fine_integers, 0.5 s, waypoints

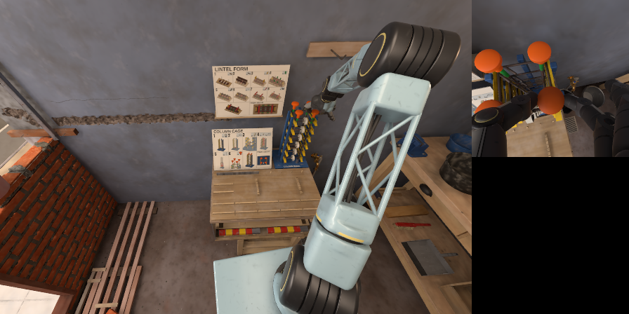R 849 -411 464, 53 -21 -82, -37 -93 0, 37, tips 0 -31 175, 30 94 176, 0 29 177, -30 102 174. Base. Camera 19 190 1079, 67 -11 -74, -16 -99 0
84895,-41062,46435,28401,-5367,8932,3677,0,-3063,17504,3034,9442,17605,0,2944,17748,-3034,10153,17431,0,0,0

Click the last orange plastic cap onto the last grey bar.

84726,-40940,46416,28422,-5381,8932,4652,0,-3710,17511,3034,10477,17088,0,3517,17783,-3034,10940,16916,-3,-1,-2
